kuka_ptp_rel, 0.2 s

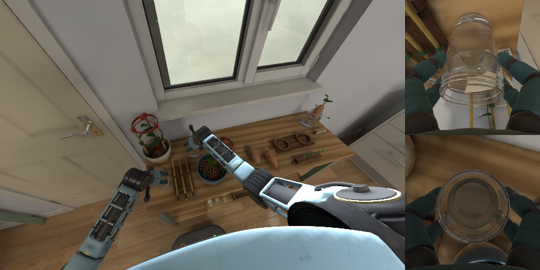R joints 24 4 -28 71 9 -64 101, 580 -95 101, 44 11 -89, 26 -97 0, 65, tips 19 -40 131, 19 41 131, -19 40 131, -19 -39 131. L joints 1 21 -32 107 11 -74 -70, 435 127 100, 38 -11 -92, 28 96 0, 61, tips 19 38 130, 19 -39 131, -19 -41 131, -19 41 131. Torso joints 832. Base. Camera 124 -21 766, 60 -17 -78, -27 -96 0

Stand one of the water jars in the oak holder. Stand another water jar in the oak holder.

R: PTP_REL {A1 -0.31, A2 0.52, A3 0.10, A4 3.13, A5 0.14, A6 -2.52, A7 0.29}
R: GRIP(50.4)
L: PTP_REL {A1 0.05, A2 0.41, A3 0.29, A4 2.64, A5 0.30, A6 -2.39, A7 0.32}
L: GRIP(45.8)
